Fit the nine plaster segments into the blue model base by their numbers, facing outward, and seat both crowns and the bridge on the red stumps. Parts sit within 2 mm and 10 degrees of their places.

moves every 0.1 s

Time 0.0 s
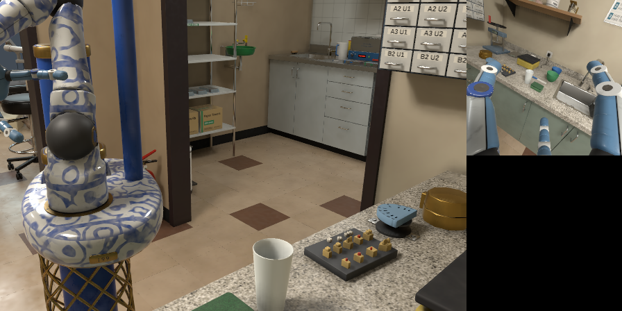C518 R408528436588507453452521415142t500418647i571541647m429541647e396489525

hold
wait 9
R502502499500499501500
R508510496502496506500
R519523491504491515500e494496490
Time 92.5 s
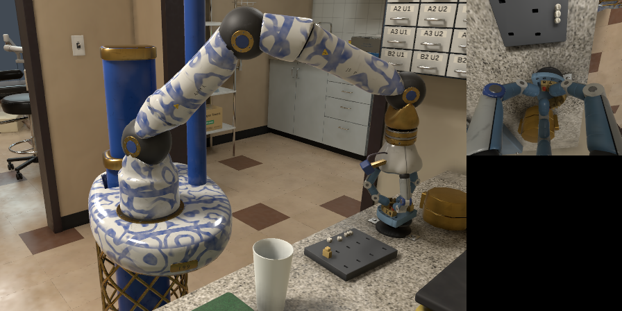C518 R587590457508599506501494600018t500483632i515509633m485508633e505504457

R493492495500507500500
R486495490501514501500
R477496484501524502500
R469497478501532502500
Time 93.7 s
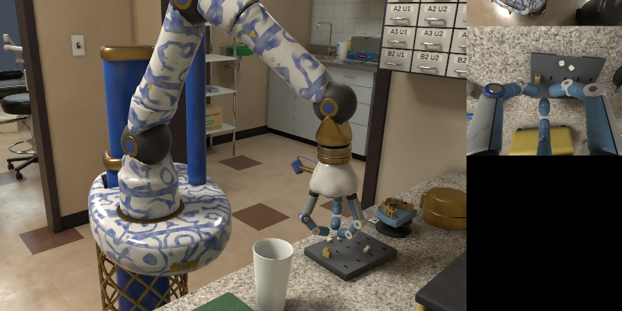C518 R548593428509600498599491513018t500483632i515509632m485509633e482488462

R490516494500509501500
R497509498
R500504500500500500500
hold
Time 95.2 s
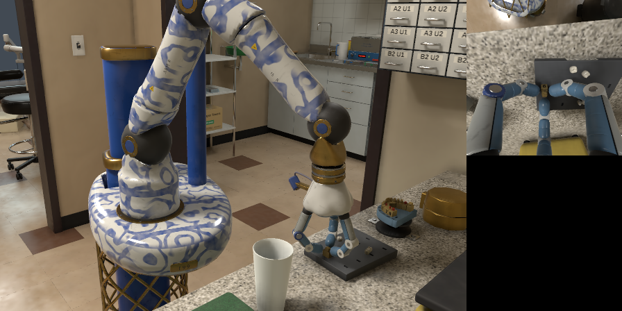C518 R547601427508600498599492508018t500483632i515509632m485509633e485490460

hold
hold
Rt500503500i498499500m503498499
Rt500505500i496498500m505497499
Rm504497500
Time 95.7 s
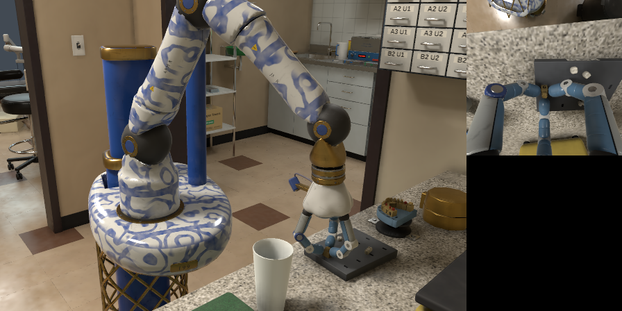C518 R547601427508600498599492508014t500486632i513508632m488507632e485490460

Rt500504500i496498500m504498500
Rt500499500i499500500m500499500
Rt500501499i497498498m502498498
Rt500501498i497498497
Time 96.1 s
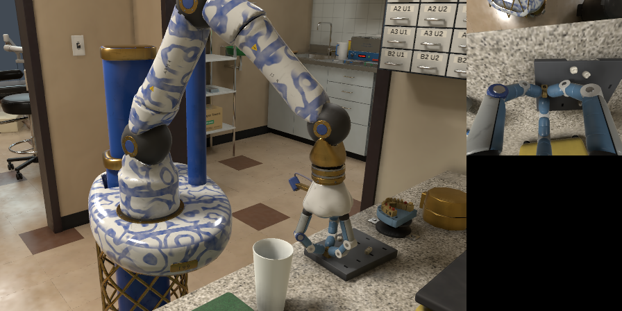C518 R547601427508600498599492508011t500487633i512507633m489506633e485490460

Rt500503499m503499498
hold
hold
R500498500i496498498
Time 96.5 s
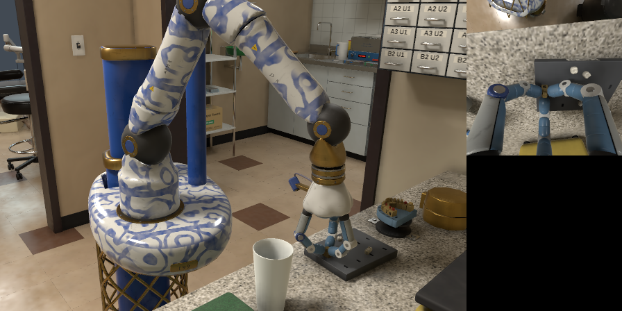C518 R547601427508600498599492508011t500487633i513507633m489506632e485490460

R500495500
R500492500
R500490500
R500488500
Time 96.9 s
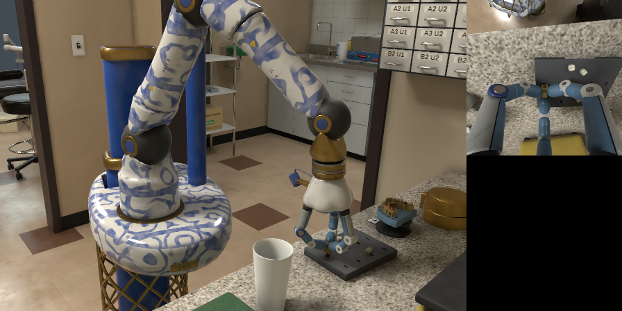C518 R547598427509600498599492508011t500487633i512507633m489506632e484489461

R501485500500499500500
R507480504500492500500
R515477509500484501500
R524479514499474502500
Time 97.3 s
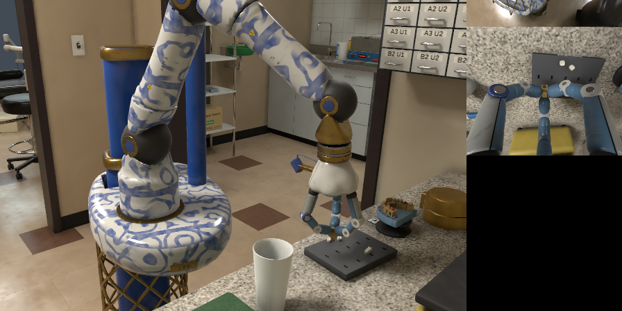C518 R550590429508600499598492520011t500487633i512507633m489506632e482488462

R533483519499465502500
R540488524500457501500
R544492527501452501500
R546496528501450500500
